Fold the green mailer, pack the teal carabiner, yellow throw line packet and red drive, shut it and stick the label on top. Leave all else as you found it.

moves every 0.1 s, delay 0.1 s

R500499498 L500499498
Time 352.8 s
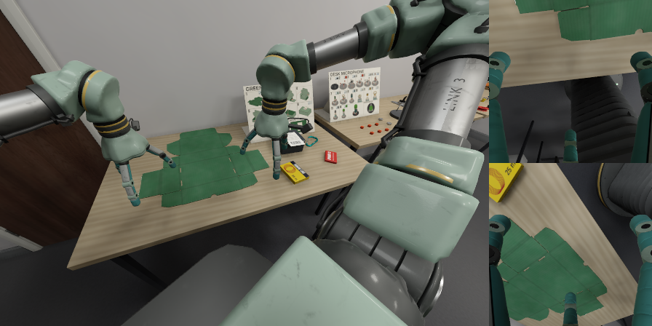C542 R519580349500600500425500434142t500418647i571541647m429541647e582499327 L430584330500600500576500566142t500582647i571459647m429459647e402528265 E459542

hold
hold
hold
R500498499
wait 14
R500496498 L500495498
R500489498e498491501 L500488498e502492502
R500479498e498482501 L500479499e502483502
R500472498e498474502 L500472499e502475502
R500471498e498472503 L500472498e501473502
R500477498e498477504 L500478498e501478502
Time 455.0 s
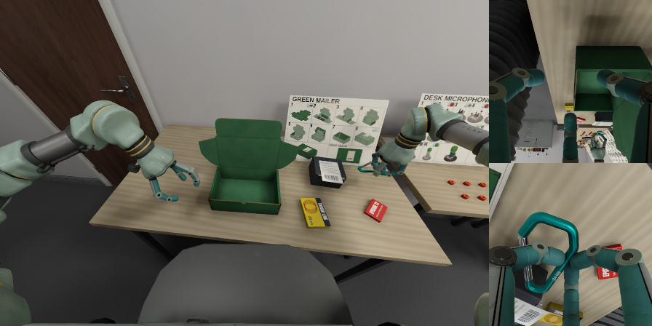C545 R630619354500600500495500400004t500484631i507505631m495504631e631551286 L455601326542591496462522590070t500543645i537479646m463478645e373562289 E501545

R428465457500540500500
R421473461499536500500
R418479464499533501500
R415484467499531501500
R413487470500529501500e485496525
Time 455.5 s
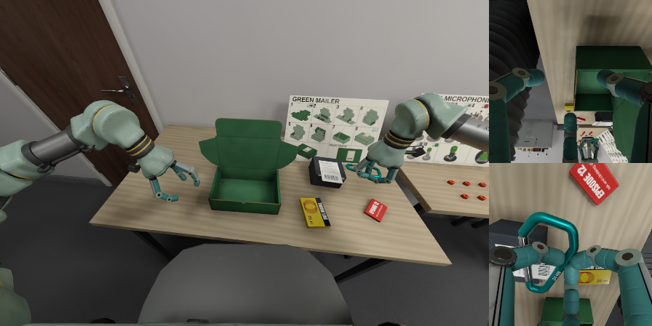C545 R602607339501600500445501416004t500484631i507505631m495504631e636547277 L455601326542591496461522590070t500543645i537479646m463478645e373562289 E501545

R411491474499528501500e477499537
R409494478499527501500e469501546
R409497483499526501500
R409500487500526500500
R409503492500526500500
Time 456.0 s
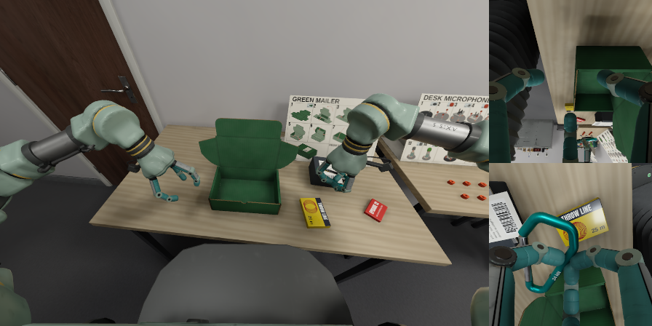C545 R567604330500600500418500442004t500484631i507505631m495504631e628547290 L455601326542591496461522590070t500543645i537479646m463478645e373562289 E501545

R409505496500526500500
R409508501500525501500
R410511507500525501500
R412514513500525501500
R414517518500524501500
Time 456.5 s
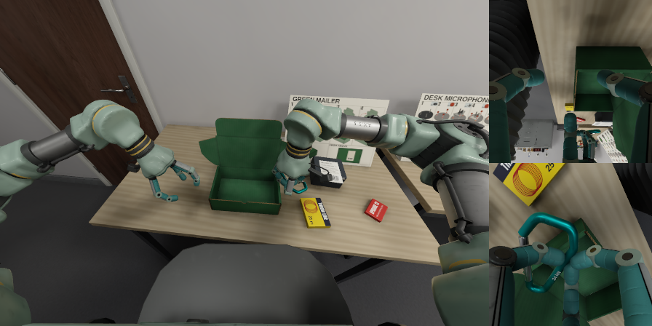C545 R531607330501600500404500473004t500484631i507505631m495504631e602552312 L455600326542591496462522590070t500543645i537479646m463478645e374562289 E501545

R419518522501523501500
R426519524501521500500
R438517524501518500500
R450515521501514500500
R469509514501509501500
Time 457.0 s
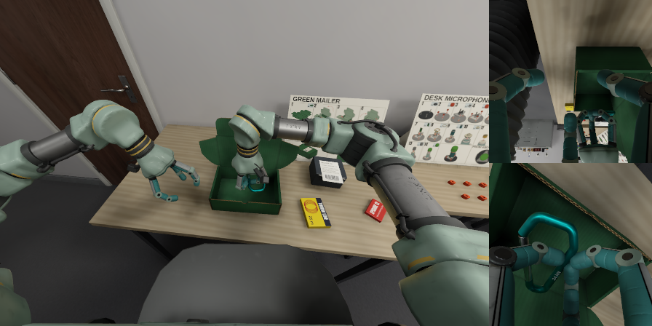C545 R501614339501600499400501502004t500484631i507505631m495504631e572559324 L455601326542591496462522590070t500543645i537479646m463478645e374562289 E501545

R484504507
hold
R500499500
hold
hold
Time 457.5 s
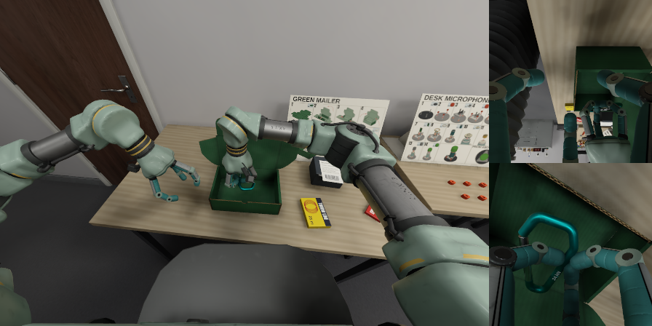C545 R495616342500600500400500508004t500484631i507505631m495504631e563561325 L455600326542591496462521590070t500543645i537479646m463478645e374562289 E501545

hold
hold
R503498499
hold
hold
hold
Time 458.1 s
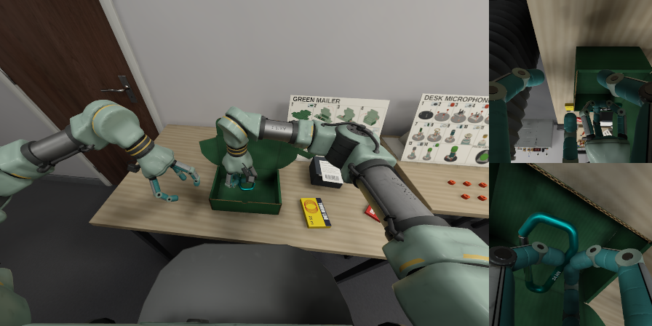C545 R495616342500600500400500508004t500484631i507505631m495504631e564561325 L455601326542590496462522590070t500543645i537479646m463478645e374562289 E501545

hold
R501514499
R501530499
R501547499
R501552499
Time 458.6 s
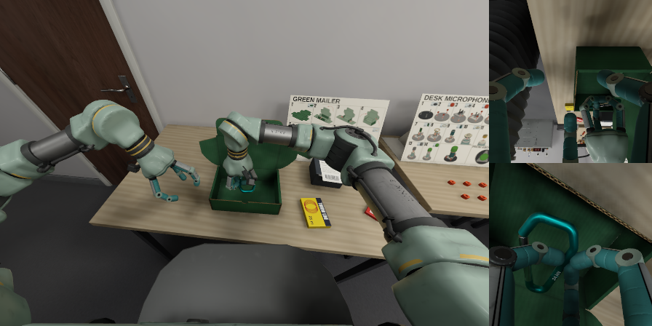C545 R496622342500600500400500508004t500484631i507505631m495504631e564564324 L455601326542590496462522590070t500543645i537479646m463478645e374562289 E501545

R501549499
R501543498
R501533499
R501525498t500509495i490493492
R501515499t500506497i495496495m505496494
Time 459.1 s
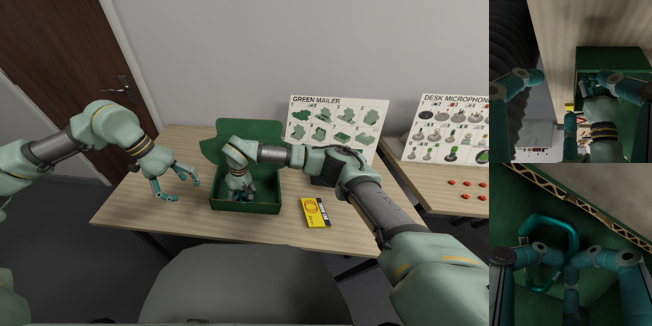C545 R496640342500600500400500508004t500484631i507505631m495504631e563576322 L455601326542591496462522590070t500543645i537479646m463478645e374562289 E501545

Rt500499500i504502500m495502500
R500502499t500496501i511505502m488506501
Rt500495501i511505502m487506502
Rt500495501i509504502m488505502
Rm495502501
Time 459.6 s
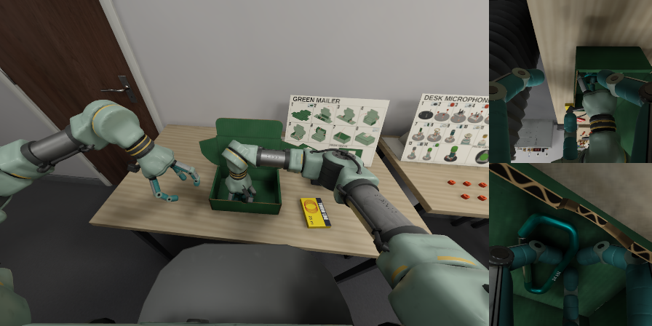C545 R495643342500600500400500508021t500481632i516509632m485509632e563579321 L455600326542591496462522590070t500543645i537479646m463478645e374562289 E501545

Rt500497501i503502501m497501501
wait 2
Rt500499501
hold
Ri503501501
Rt500499501m499501501
Rt500500502
R501494498
R501485498m499501502
R501469499i502501501m500500501
R501450499t500501499m501499500
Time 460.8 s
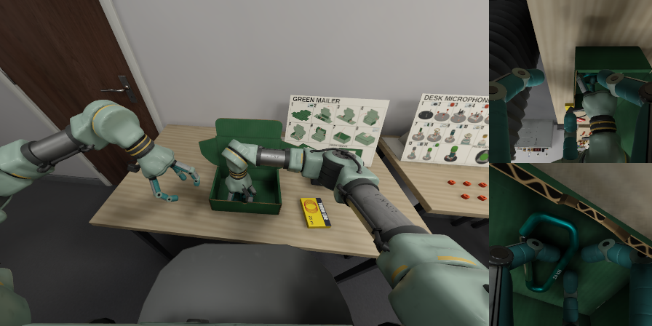C545 R496642342500600500400500508028t500478634i519511633m481511633e563578321 L455601326542591496462522590070t500543645i537479646m463478645e374562289 E501545

R501436499i499500500m501499499
R501428499
R513428494500493500500t500492499i505503499m493504499
R534433484500481500500t500487503i513508506m486508506
R557441476500467500500t500482511i517509512m483510512
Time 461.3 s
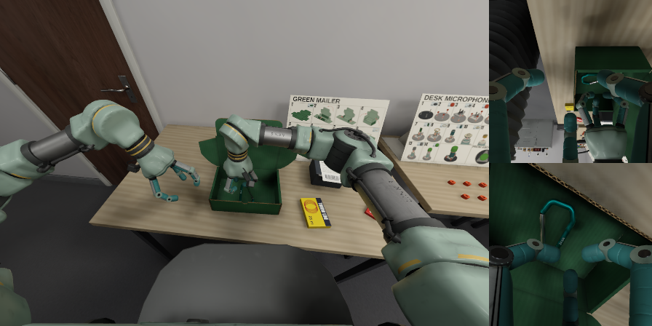C545 R496619342500600500400500507030t500477633i520512633m481511633e565563324 L455600326542590496462522590070t500543645i537479646m463478645e374562289 E501545

R574450472500458500500t500475513i522512512m478513512
R585462474499451500500t500471509i524514507m476514507
R591476478499446499500t500477504i520512503m479512503
R594493483499442499500
R593510487500439499500t500494500m494503500
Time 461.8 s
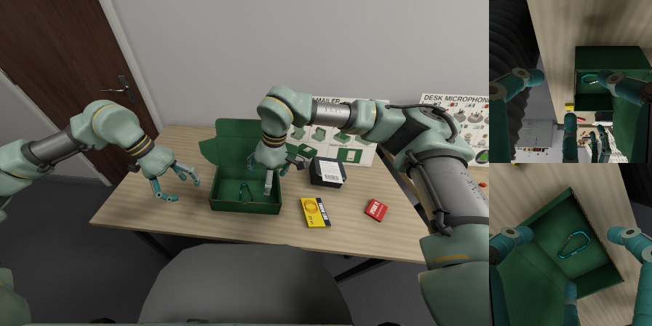C545 R523600333499600501411500454103t500440647i551530647m449530647e591547318 L455600326542590496462522590070t500543645i537479646m463478645e374562289 E501545

R588526490500439500500
R581539491500441500500
R569545492500447500500
R555545492500455500500
R537536493500466499500
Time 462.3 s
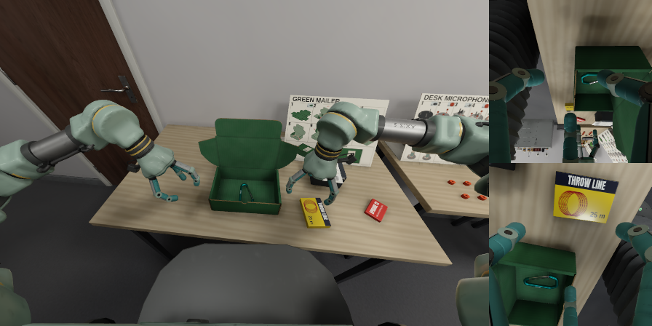C545 R556610330499600500471500404115t500435647i557533647m443533647e620547299 L455600326542591496461522590070t500543645i537479646m463478645e373562289 E501545

R521522495
R508509497500490499500
hold
hold
R500499499
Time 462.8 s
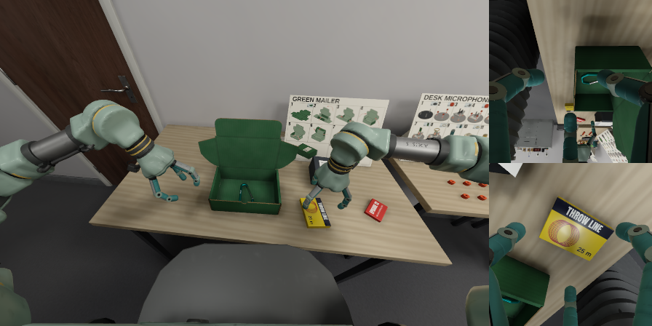C545 R566619328500600500501500400115t500434647i557533647m443533647e626550293 L455600326542591496461522590070t500543645i537479646m463478645e374562289 E501545

hold
R501502499
R501516500
R502532500
R502544500
R502546500
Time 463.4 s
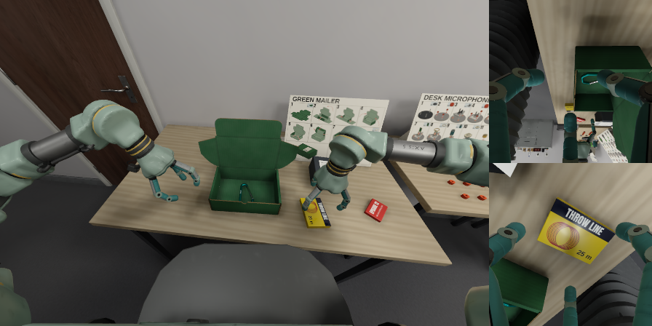C545 R566623329500600500501500400115t500434647i557533647m443533647e625552293 L455600326542591496462521590070t500543645i537479646m463478645e374562289 E501545

R502540499
R501531499
R501519499
hold
R500503499
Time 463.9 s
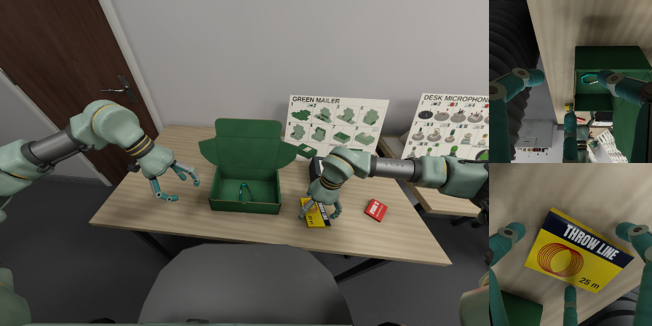C545 R567639329500600499501499400115t500434647i557533647m443533647e624561293 L455600326542591496462522590070t500543645i537479646m463478645e373562289 E501545

Rt500505500i497498500m504498500
Rt500513500i490494500m510494500
Rm511494500
Ri490494500m511494500
Rt500504500i496498500m505498500
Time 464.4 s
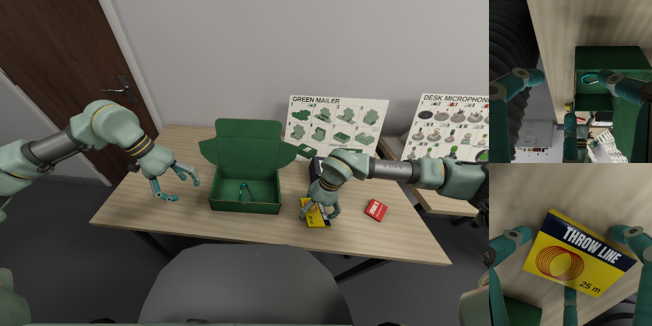C545 R567640329500600500501500400098t500444647i550529647m451528647e624561293 L455600326542591496461521590070t500543645i537479646m463478645e374562289 E501545

Rt500503500i496498500m504498500
R500499499t500494500i497499500
Rt500498500i491495500m509495500
Rt500504500i486492499m515492499
Rt500508499i484491498m516491498
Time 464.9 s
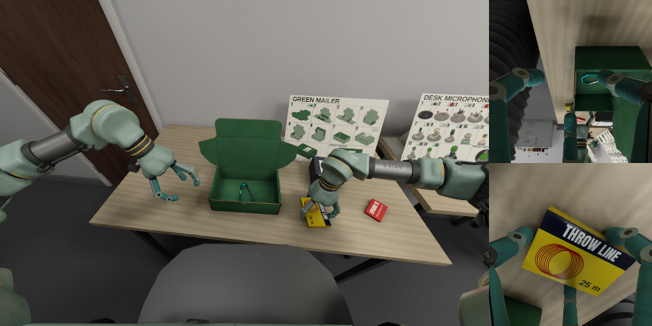C545 R567640329500600499501499400092t500444647i546526647m454525647e624561293 L455600326542591496461522590070t500543645i537479646m463478645e374562289 E501545

Rt500507500i485493498
hold
Rm515494498
hold
Ri485495499
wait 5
R499499499
hold
hold
hold
R500492499
R500483499
R500466499
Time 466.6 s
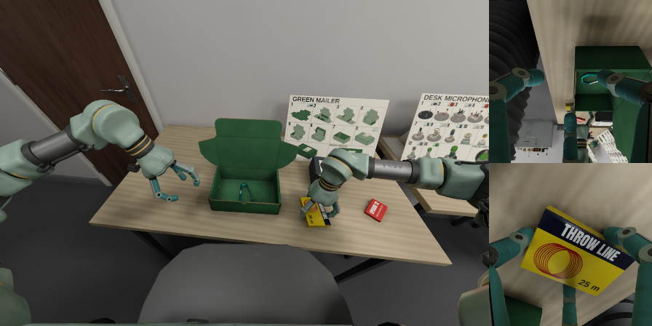C545 R566639329500600499501499400089t500446647i546524647m455524646e624561294 L455600326542591496461522590070t500543645i537479646m463478645e373562289 E501545

R497451499500502500500
R484437495500515500500i484495498m515495498
R466430491500531500500
R448431490500547500500
R436437492500557500500e458478540
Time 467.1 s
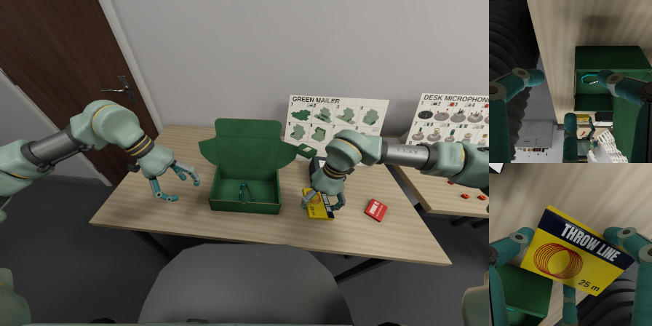C545 R562621328500600500489500401089t500446647i546524647m455524646e624553295 L455600326542591496461521590070t500543645i537479646m463478645e373562289 E501545

R427450499500562500500e443486548
R421465507500565500500e432495551
R418485518499565500500e423507550
R418501527499562500500
R423514535500555500500
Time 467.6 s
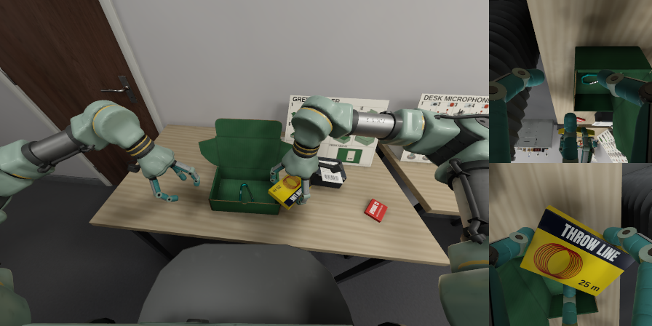C545 R535603329500600500420500440088t500446647i546524647m455524646e603548312 L455601326542591496461522590070t500543645i537479646m463478645e374562289 E501545

R431521538500547500500
R443522536501538501500
R456521531501529501500m516496499
R473514521501519501500
Rm516496498
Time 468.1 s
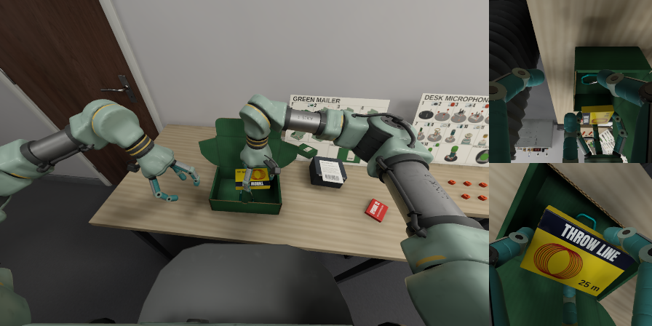C545 R508610342500600499400500499088t500446647i546525647m455524647e576556323 L455600326542591496462522590070t500543645i537479646m463478645e374562289 E501545

Rm516495498
hold
hold
R501499499i484495499
hold
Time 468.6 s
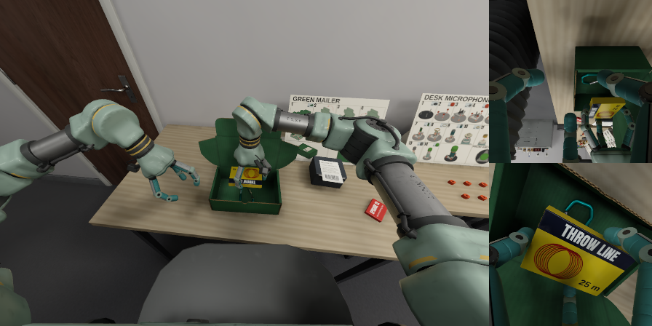C545 R505612345500600500400500508089t500446647i546525647m455524647e572558324 L455600326542591496462522590070t500543645i537479646m463478645e374562289 E501545

hold
R502499499i484495498
hold
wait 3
R501513497
R501527496501499500500
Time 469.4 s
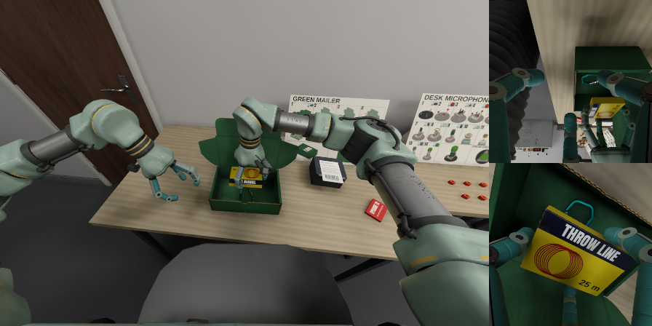C545 R505612346500600500400500508089t500446647i546525647m455524647e572558324 L455600326542591496462522590070t500543645i537479646m463478645e374562289 E501545

R501542496i484496498
R501546497
R501544498500500500500
R501538498m517496498
R501530498
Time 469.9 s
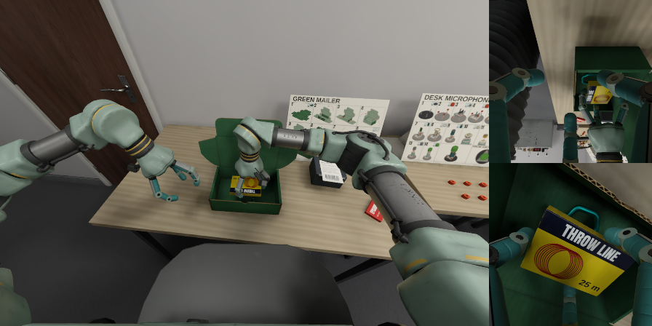C545 R505626345500600500400500507089t500446647i545525647m455524647e572567323 L455600326542591496461522590070t500543645i537479646m463478645e374562289 E501545

R501523499t500504500i488496499m513497499
R501514499t500501500i496499500m504498500
Rt500499500i501500500m499500500
Rt500497500i501501500m498501500
Rt500496500i502502500m497501500
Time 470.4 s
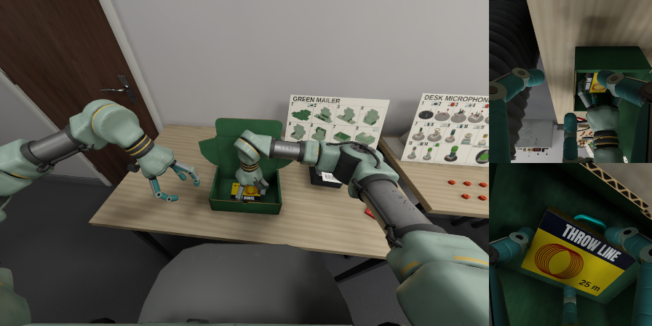C545 R505636345500600500400500507091t500446647i547526647m454525647e571573321 L455600326542591496462522590070t500543645i537479646m463478645e374562289 E501545

Rt500495500i503502500m497502500
Ri505504500m494505500
Ri504503500m493505500
Ri502502500m495505500
Rm499501500
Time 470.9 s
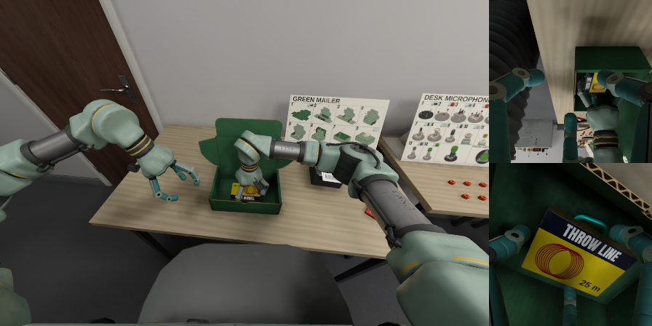C545 R505636345500600500400500507103t500440647i552529647m448529647e571573322 L455600326542591496462522590070t500543645i537479646m463478645e374562289 E501545

Rm501500500
hold
Rm501499500
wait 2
R501489499
R501478499
R501464499
R501455499
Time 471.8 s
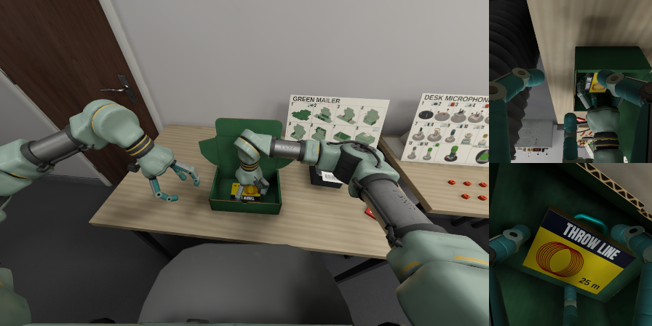C545 R505634345500600500400500507104t500440647i552530647m448530647e572572322 L455600326542591496462522590070t500543645i537479646m463478645e374562289 E501545

R501449499
R504448497t500504500i497498500m503498500
R522453484500497500500i496498500m504498500
R543459470500494500500i496498500m504498500
R562466458500491500500t500502500i496498500m504498500
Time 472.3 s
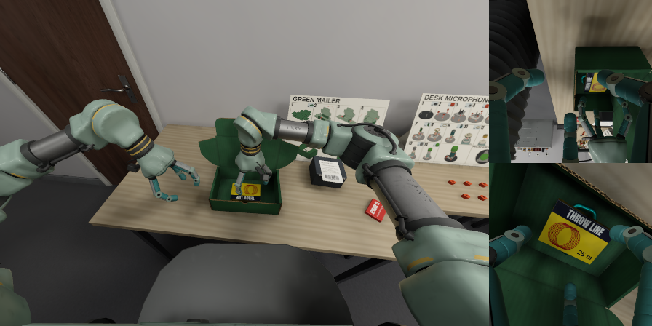C545 R506616344500600500400500507099t500443647i550529647m450529647e574560323 L455600326542590496462522590070t500543645i537479646m463478645e374562289 E501545

R572471454500489500500i496498500m504498500
R576476455499488500500t500502500
R579480458499487500500t500503500m502499500
R582487463499486500500t500499500m501500500
R584492468499485500500t500502500i495497500m505497500
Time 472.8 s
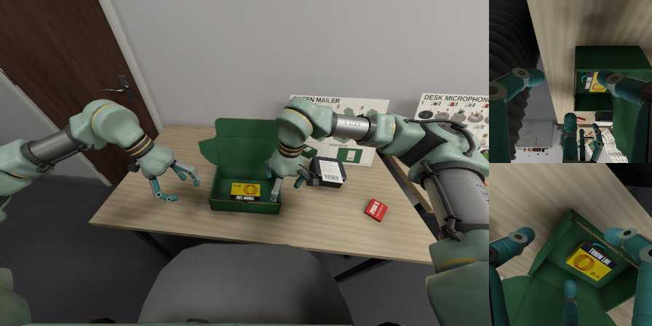C545 R532604328500600501400500493090t500446647i545526647m454527647e601553313 L455600326542591496462522590070t500543645i537479646m463478645e374562289 E501545

R587499475499484500500i499500500m501500500
R588505481500484499500t500504500i495497500m505497500
R588512489500483499500t500501500i502501500m498501500
R587517495500483499500
R587521502500482500500
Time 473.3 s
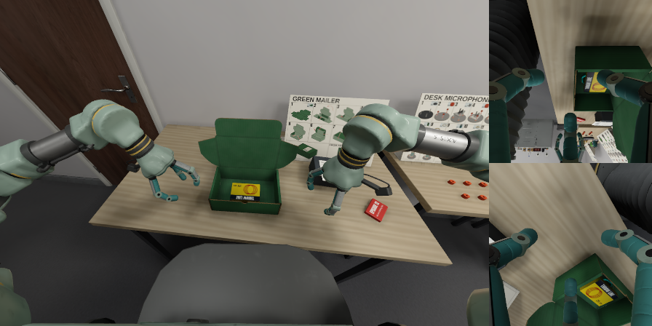C545 R566604319499600500404500472083t500449647i542524647m458525647e629551288 L455600326542591496462522590070t500543645i537479646m463478645e373562289 E501545

R586523508500482500500
R586524513500482500500
R584524516500482499500
R581521517500482499500
R576517517501483499500
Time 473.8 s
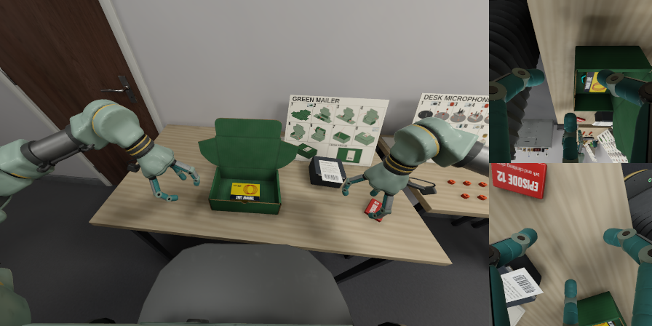C545 R600614323499600500414499450088t500448647i545526647m455526647e641553265 L455600327542591496461521590070t500543645i537479646m463478645e373562289 E501545

R567512515501485499500
R555508512501488499500
R536504507500492499500
hold
R506499501
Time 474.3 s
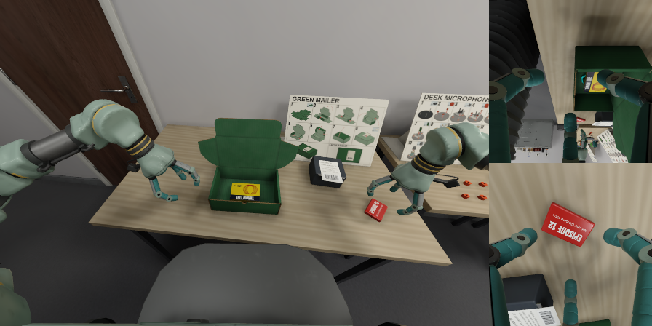C545 R625619328499600500425499434088t500448647i545526647m455526647e643554260 L455600326542591496461521590070t500543645i537479646m463478645e373562289 E501545

R500498500501499499500
hold
hold
hold
hold
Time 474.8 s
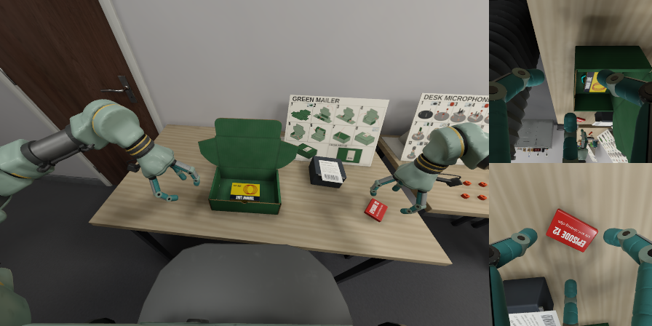C545 R627619329500600500426500433088t500448647i545526647m455526647e643554260 L455600326542591496461521590070t500543645i537479646m463478645e373562289 E501545

hold
R498498499
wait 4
R500516500500499500500
R501533501500498500500
R501546501e496512512
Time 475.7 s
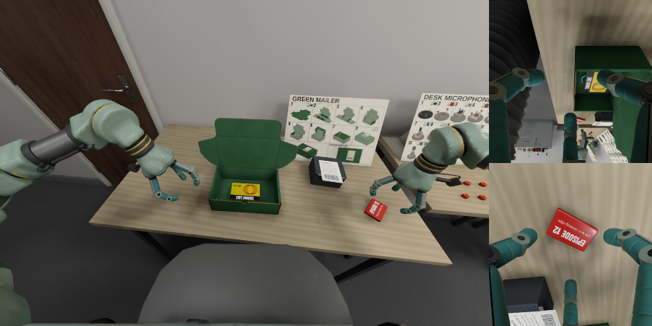C545 R627620329500600500426500433088t500448647i545526647m455526647e643554260 L455600326542591496461521590070t500543645i537479646m463478645e373562289 E501545

R501547501500498500500e496511511
R501540500
R500532499
R499519499
hold
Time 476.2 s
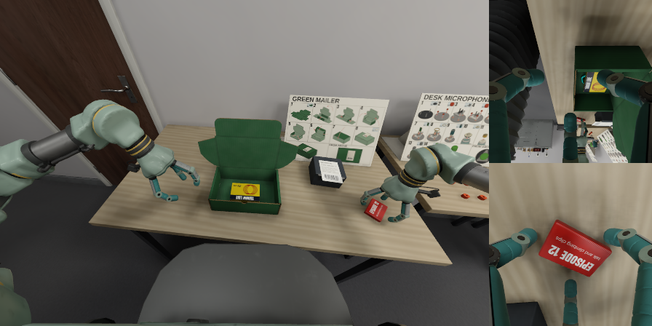C545 R627637330500600500428500431088t500448647i545526647m455526647e642558263 L455600326542591496461521590070t500543645i537479646m463478645e373562289 E501545

hold
Rt500504500i496498500m503498500
Rm504497500
Rt500505500
Rt500505499i496498500m504497500
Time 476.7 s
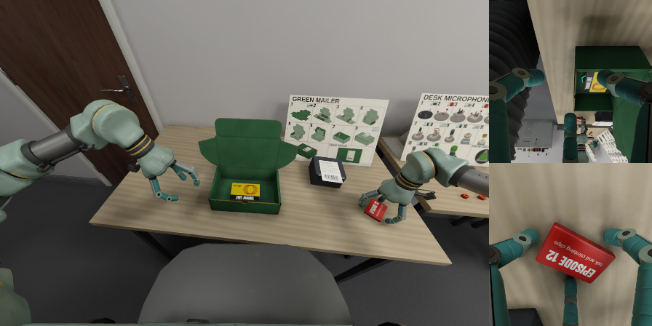C545 R627639330500600500428500431084t500451647i544525647m456525647e641559264 L455600327542591497461521590070t500543645i537479646m463478645e373562289 E501545

Ri496498500m504497500
Ri496498500m504497500
Rt500502500i498499500m502499500
Rt500507499i491495499m508495499
Rt500509499i489494499m511494499
R500501499t500511497i486492497m514492497
R500502499t500509496i488493498m512493498
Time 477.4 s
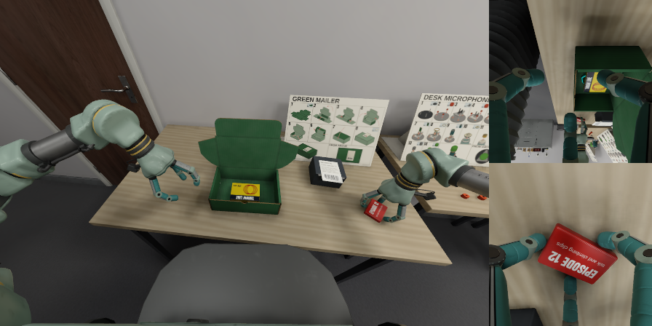C545 R627640330500600500428500431065t500461646i536521646m465520646e641559264 L455600327542591496461521590070t500543645i537479646m463478645e373562289 E501545

Rt500507496i489494498m510494498
hold
Rm510495498
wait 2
R501494498
R501485498
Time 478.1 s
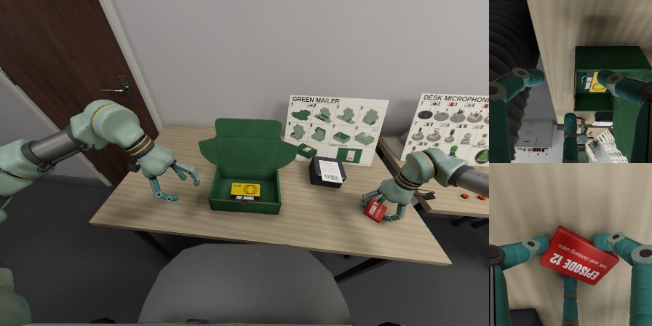C545 R627640330500600500428500431059t500464643i534519645m467519645e641559264 L455600327542591496461521590070t500543645i537479646m463478645e374562289 E501545

R501468499
R495453498501501500500
R473452492500506500500
R448459484500512500500
R427468480500516500500
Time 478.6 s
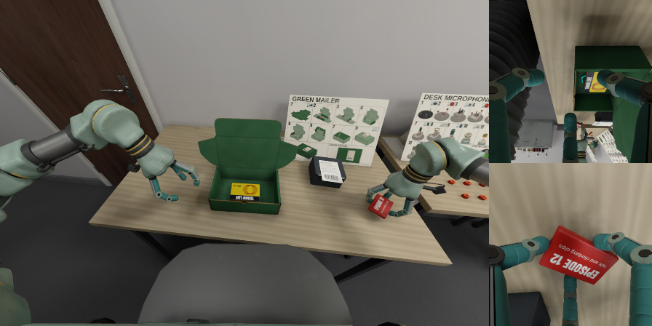C545 R626629329500600500427500432059t500464643i534519646m467518646e642556262 L455600326542591496461521590070t500543645i537479646m463478645e373562289 E501545

R419470479500518500500
R416470481500518500500
R416470484499518500500e486493539
R415470488499518500500
R414471492499518500500
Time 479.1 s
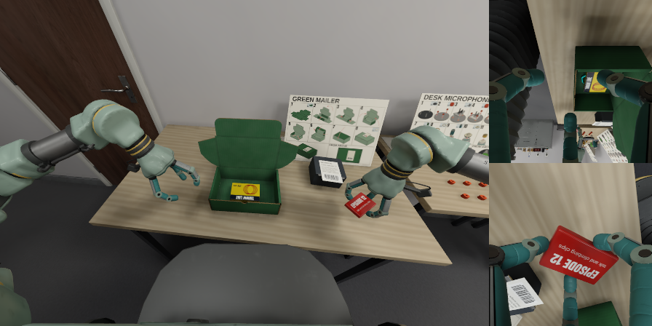C545 R596617322500600501413500450059t500464643i534519646m467518646e640554268 L455600327542591496461522590070t500543645i537479646m463478645e373562289 E501545

R413473497500518501500
R413477501500518501500
R412481507500517501500t500505499i489495497m511495497
R412486512500517500500
R413491519500516500500
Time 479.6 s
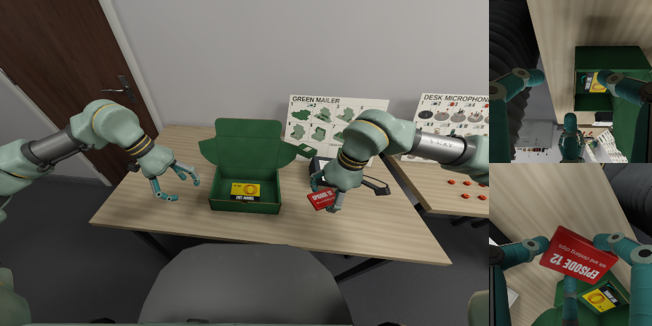C545 R562607322500600500404500472059t500464643i534519646m467518646e626552293 L455600326542591496461522590070t500543645i537479646m463478645e374562289 E501545

R414496524500516500500
R416501529500515501500
R418507533500514501500
R424512535500513501500
R431515536501511501500
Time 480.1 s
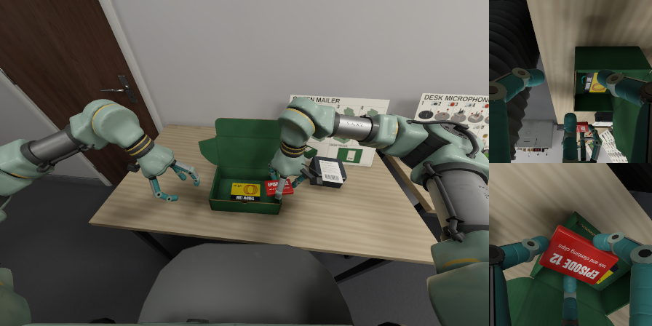C545 R528606331501600500400500493059t500464643i533519646m467518646e596554316 L455600326542591496462522590070t500543645i537479646m463478645e374562289 E501545

R442515533501510501500
R454513528501508500500
R471509518
hold
R496501503
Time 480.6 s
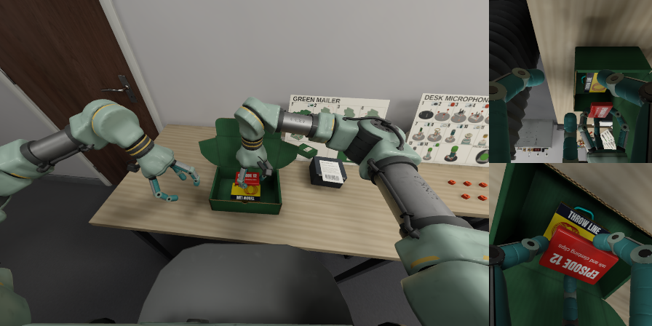C545 R505612344501600499400501507059t500464643i533519646m467518646e572558324 L455600326542591496461522590070t500543645i537479646m463478645e374562289 E501545

hold
R501498499501500501500
R501498499
hold
hold
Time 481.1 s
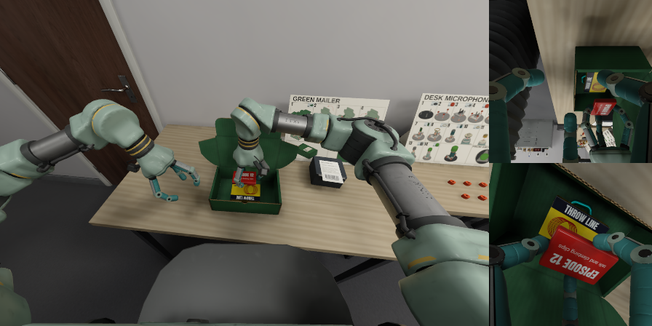C545 R504612345500600500400500507059t500464643i533519646m467518646e571558324 L455600326542591496462522590070t500543645i537479646m463478645e374562289 E501545

hold
hold
R503499499
hold
Ri488495497
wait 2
R501515498
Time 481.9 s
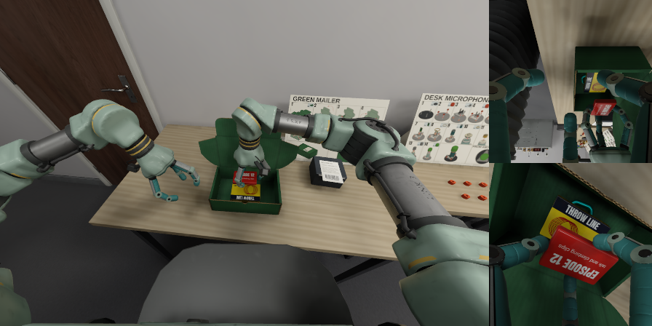C545 R504612345500600500400500507059t500464643i533519646m467518646e572558324 L455600326542591496462522590070t500543645i537479646m463478645e374562289 E501545

R501532498
R501545498
R501546499
R501539499
R501529499500500500500t500504499i491496498m509497498
